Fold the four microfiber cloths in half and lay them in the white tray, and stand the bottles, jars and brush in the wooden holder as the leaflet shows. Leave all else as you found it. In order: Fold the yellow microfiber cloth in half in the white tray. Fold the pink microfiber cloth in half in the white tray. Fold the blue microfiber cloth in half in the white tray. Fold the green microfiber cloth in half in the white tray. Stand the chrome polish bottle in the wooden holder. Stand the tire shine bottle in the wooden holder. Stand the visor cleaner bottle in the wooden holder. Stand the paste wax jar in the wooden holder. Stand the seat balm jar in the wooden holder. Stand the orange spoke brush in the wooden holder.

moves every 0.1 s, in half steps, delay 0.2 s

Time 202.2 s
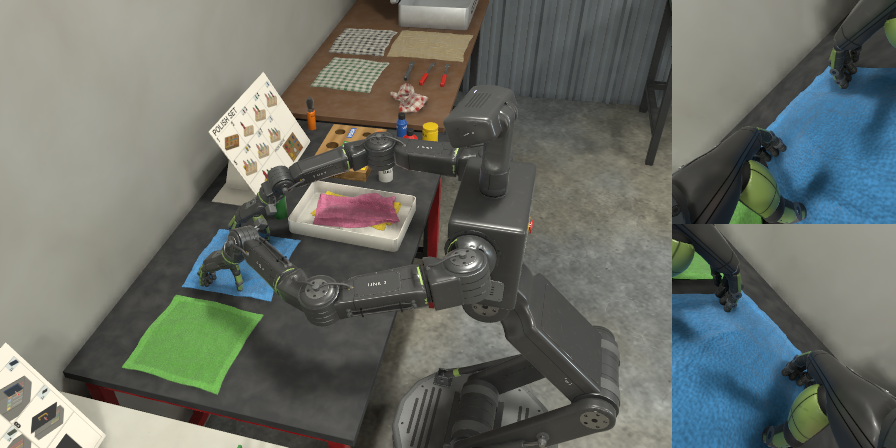C538 R419798622498600501400498503072t515502624i521588625m504591625r487587622l472589609e517741641 L406798575499600500589501454073t515497625i521411626m504409625r487412622l473411609e477750505

Rt502519499m500493500r500496500l500496500 Lt502469495i500516498m500510499r500504500l500504500
Rt501514499i500495499m500494500r500494500l500494500 Lt502477495i500512498m500509499r500507500l499505500
Ri500496500m500494500r500492500l500493500 Lt501491498i500505499m500505500r500505500l499502500
Rt501507500i500498500m500496500 Lt499515502i500495500m500498500r500499500l500499500
R502504501t501506500r500496500l500496500 Lt498527504i500489501m500494501r500495500l501498500
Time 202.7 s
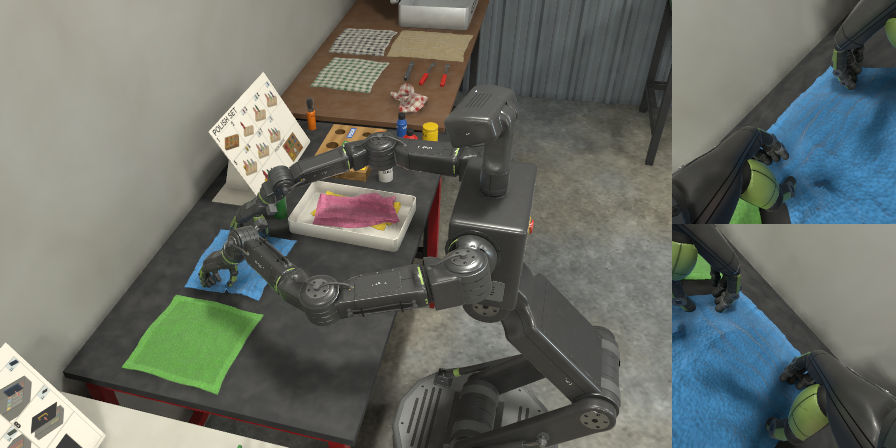C538 R419798622498600501400498503053t514512624i521578625m504583625r487580622l472581610e517740641 L406799575499600500588501453026t517464621i521426625m504420624r487419622l472416609e477750505

Rr500497500 Lt499525502i500488501m500494501l501497500
Rt501505500i500501500l500498500 Lt499523501i501488500m500494501
Rt501504500 Lt499521500i501492500
Lt500519500m500496501
Rt501503500 Lt500516499i500497500
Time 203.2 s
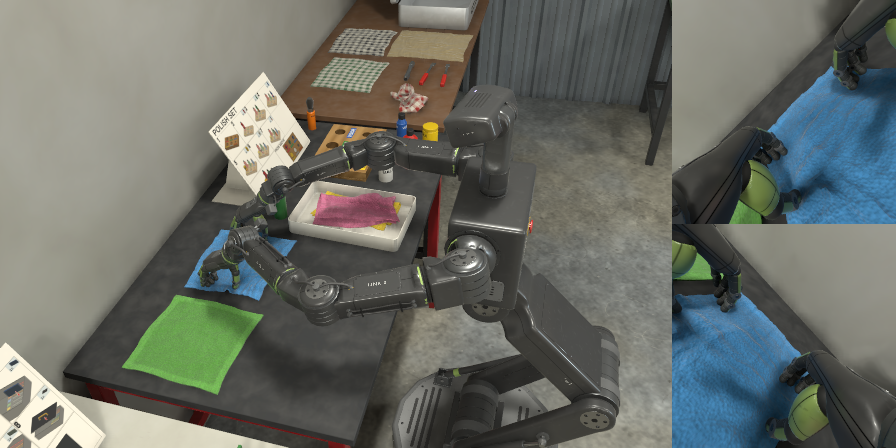C538 R419798622498600501400498503052t514512625i521577625m504581625r487575622l472577610e517740641 L406798575499600500589501453058t515488624i521413625m504415625r487414622l473412609e477750505

Lt500513499
Ri500501500 Lt500503499i500502499m500501500r500502500l500502500
Rt501502500i500502500m500501500r500502500l500502500 Lt500496500i500504500m500502500
Rt501500500i500504500m500502500r500506500l500506500 Lt500494500i500506500
Rt501499500i500505500m500503500r500509500l501506500 Lt500493501
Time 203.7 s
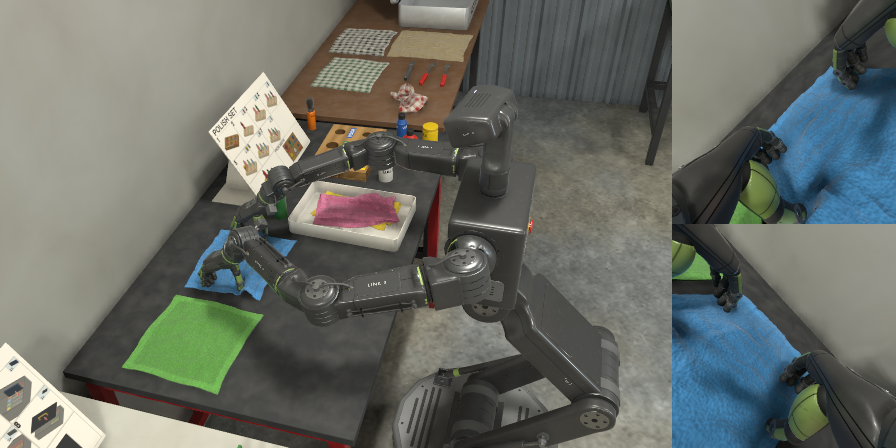C538 R419798622498600501400498503053t514512625i521578625m504580625r487575622l472577610e517740641 L406798575499600500589501453071t515499624i521412625m504414625r487415622l473414610e477750504

Rl501506500 L502508499t500492500
Rl500504500 Lt500491501i500503500r500504500l500504500
Rt501499500 Lt501477499i499510499m500505499
Lt502465496i499517499m500509499r500504500
R502506501t501501500i500499500r500496500l500496500 L502506499t503461494i499518498m500511499l500502500
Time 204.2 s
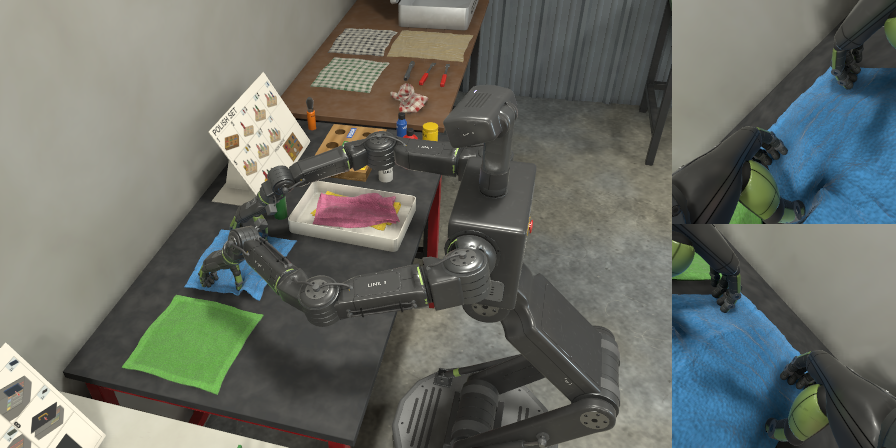C538 R419798622498600501400498503057t515511624i521583625m504583625r487584622l472585610e517740641 L406798575499600500589501453064t515495624i521417625m504414625r487419622l473417610e477750504

Rt501507500i500497500m500498500r500494500l500494500 Lt503465493i500515498m500512499r500506500l500505500
Rt501512499i500494500m500497500 Lt501485496i500512498m500512499r500511500l500511500
R502506499t501518498i500492499m500496499 Lt499502501i500506499r500513500l500513500
Rt501517498r500498499l500499500 L505506497t499509503i500502500m500508500r500511500l500511500
Rt501513499m500497500r500497499l500498500 Lt499511504i500499502r500507500l500507500
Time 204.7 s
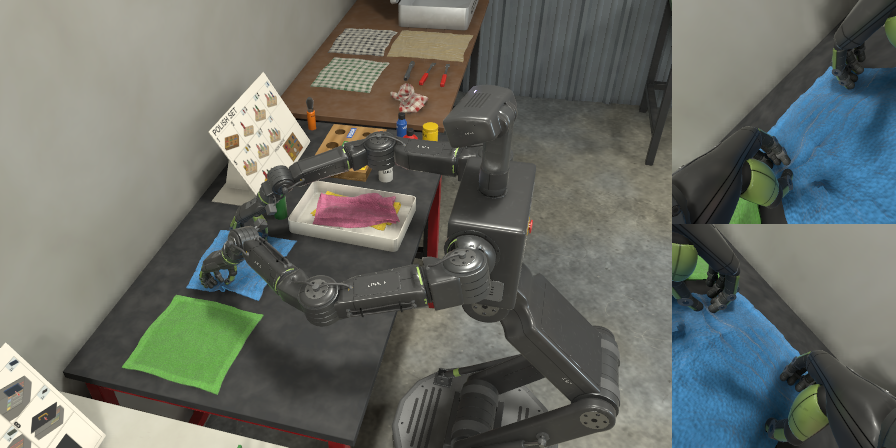C538 R419798622498600501400498503052t515513624i521578625m504581625r487578622l472580610e517740641 L406799575499600500588501453009t517458619i521438623m504429624r487430622l472428610e477750504

R500504500t501508499i500499500m500497500r500496500l500496500 L502508499t499510503r500504500
Rt500505500i500500501r500496500 Lt499507502i500498501m500504500
Rt500504500m500498500l500497500 Lr500502500l500502500
R500506500t500502500i500501500m500499500r500501500l501500500 Lt499507502i500494501m500500501r500497500l500497500
Rt500499500i500503500m500501500r500504500l500504500 Lt499513502i500488502m500495501r500490500l500489500
Rt500497500i500504500r500506500l500506500 L503508497499500498500t499516502i500484502m500491501r500485500l500488500
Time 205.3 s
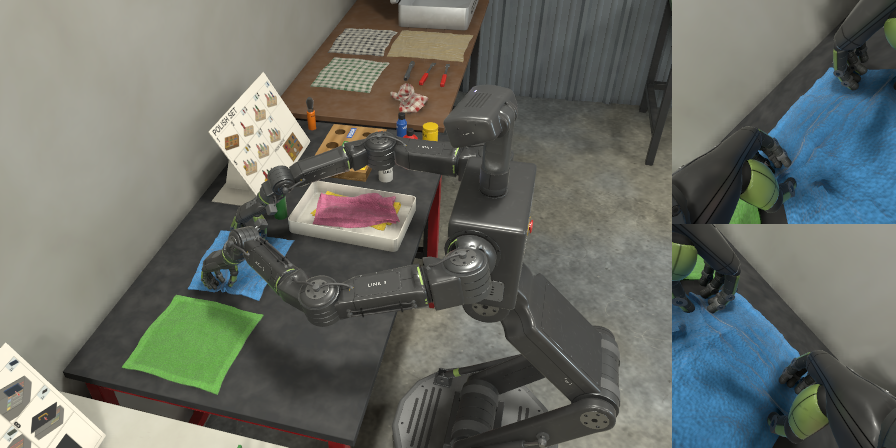C538 R419798622498600501400498503043t515518624i521574625m504577625r487573621l472575610e517740641 L406799576499600501588502453019t516468623i521438624m504430625r487437622l472436610e477751505

Rm500502501 Lt500517501i501485501m500490500r500487500l500488500
Rt500497501 Lt500516501i501486501m500490501l500492499
Rt500497501 Lt500515501i501487500m500492501
Rt500497501 L502508499t500515501i500488500
Rt500496500 Lt500514501m500495501
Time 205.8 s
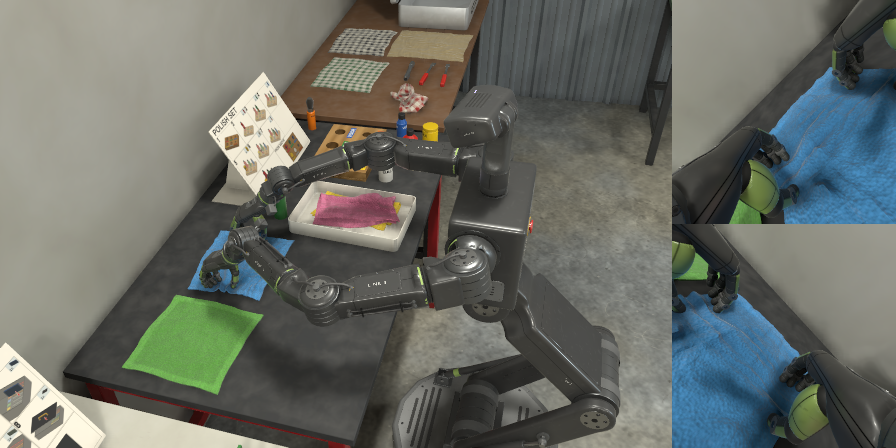C538 R418798622498600501400498503046t515517624i521578625m504579625r487579621l472581610e517741641 L406798575499600500588501453040t515479624i521425625m504422625r487421622l472420609e477750505

Lt500513500i500494500
R504506499t500499500m500499500r500496500l500496500 L505508497t500506500i500502500m500501500r500502500l500502500
Rt501506500i500497500m500498500r500494500l500494500 Lt500501500i500505500m500503500
Rt501513498i500494499m500496499 L505506497t500498500
Rt501518497i500491499m500495499 Li500505500
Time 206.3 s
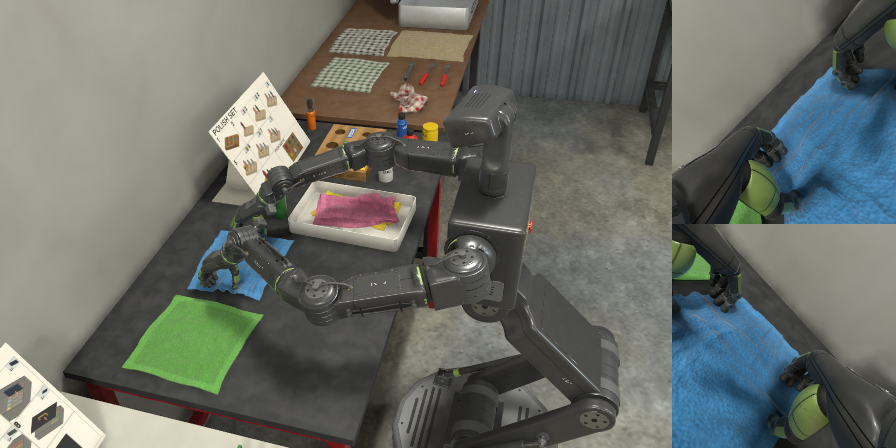C538 R418798622498600501400498503047t515516624i521578625m504579625r487577621l472579610e517740641 L406798575499600500588501453052t515485624i521416625m504420625r487422622l472419609e477750505

Rt501516497r500498500l500498500 L504508499i500505500
R500504500t501509499i500497500m500497500r500497500l500497500 Lt500492500r500502500l500503500
Rt501502500m500497500r500496500l500496500 Lt501482497i500509499m500506499
R502504501t500498501r500496500l501496500 Lt502473494i500512498m500508498r500503500
Rt500497501i500501501r500497500 Lt502476495r500503499l500502500
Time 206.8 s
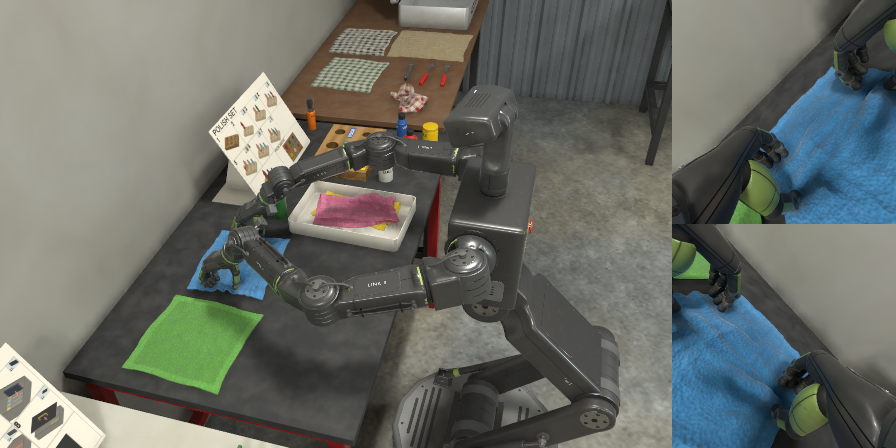C538 R419798622498600501400498503028t515529622i521570624m504574625r487571621l472573610e517741641 L406798575499600500588501453047t515484624i521421625m504421625r487424622l472422609e477750504

Rt500497501r500498500l500498500 Lt501491498i500507499m500506499r500505499l500505500
R504506499t500497501 Lt500502502m500504501r500505500l500505500
Rt500496501i500502500r500501500l500501500 Lt499508503i500504500m500502501r500502500l500503500
Rt500493501i500504500m500501500r500504500l500504500 L505506497t499514503i500501501m500499501r500498500l500498500
Rt500491501i500505500r500506500l500507500 Lt499516503i500498501m500497501r500495500l500496500
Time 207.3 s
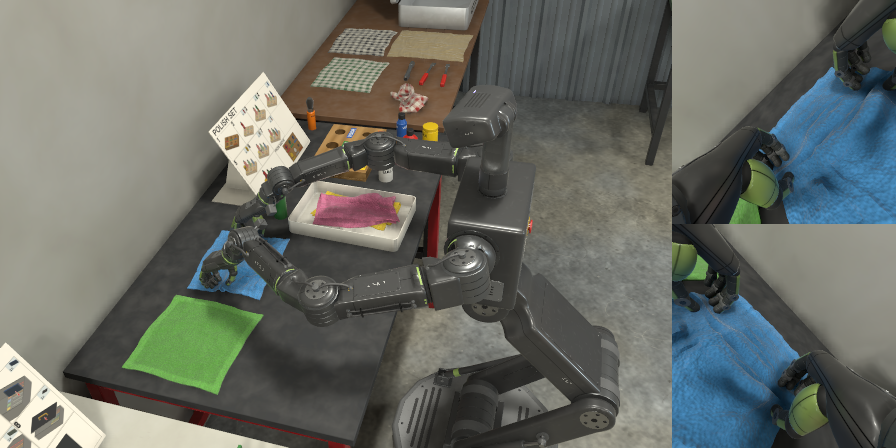C538 R418798622497600501400497503028t515528623i521569625m504573625r487568621l472570610e517740642 L406799575499600501588501453019t516463621i521428624m504428624r487430622l472428609e477750504

Rr500506500 Lt499515502i500497501l501496500
Rt500489502i500504501m500501501 Lt499513502m500497501
Rt500488502 Lt499513502m500497501
Rt500487502i500503501 Lt499513501i500497500m500497501
Rt500493501i500501500r500495500l500496500 Lt499510501i500499500m500499501r500502500l500502500
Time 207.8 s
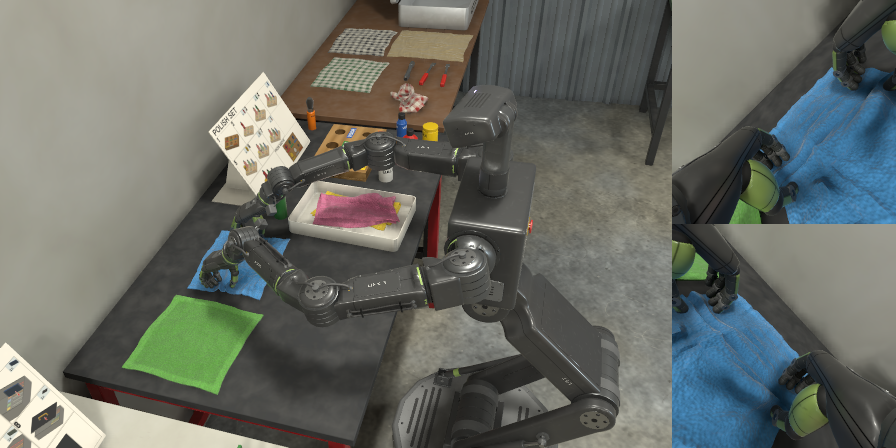C538 R418798622497600501400497503033t515526623i521573625m504574625r487575622l472577610e517741641 L406798575499600501588501453033t515476624i521427625m504427625r487425622l473424609e477750504

Rt500493501i500499500m499499500r500498500l500498500 Lt499510501
Rt500495501r500495500l500496500 Lt500503501i500502501m500502501r500504500l500504500
Rt500507499i500494499m500497499r500496500l500496500 Lt501491499i500505500m500502500r500505500l500505500
Rt501518496i500489498m500494499 Lt502478494i499511497m500506498r500505500
Rt503526492i500485497m500492498 Lt503470490i499516495m500509497r500505500l500504500
